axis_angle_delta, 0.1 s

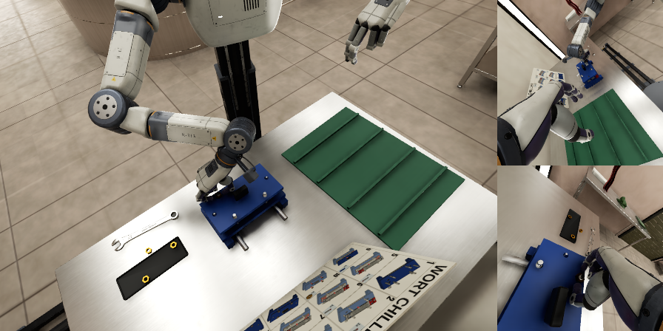R 506 -216 82, 0 0 -100, 11 -99 0, 17, tips 17 24 107, 17 68 108, 7 44 67, -10 40 59, -22 41 53. L 388 243 347, 0 0 -100, -37 93 0, 70, tips 15 -5 125, 24 -89 125, 6 -89 125, -10 -40 66, -22 -40 59. Base. Camera 898 -171 745, -57 9 -82, 29 95 -10

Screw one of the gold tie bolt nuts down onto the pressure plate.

right position: 0.0 0.0 0.0; rotation: 0.50 0.64 0.58 0.1; gripper: 1.6; thumb: 0.0 0.2 0.0; index: 0.0 0.1 0.0; middle: -0.1 0.0 0.6; ring: 0.0 0.0 0.2; little: 0.1 -0.2 0.5
left position: 0.0 0.0 0.0; gripper: 7.0; thumb: 0.0 0.0 0.0; index: 0.0 0.0 0.0; middle: 0.0 -0.1 0.0; little: 0.0 0.0 0.0
base: 0.0 0.0 0.0
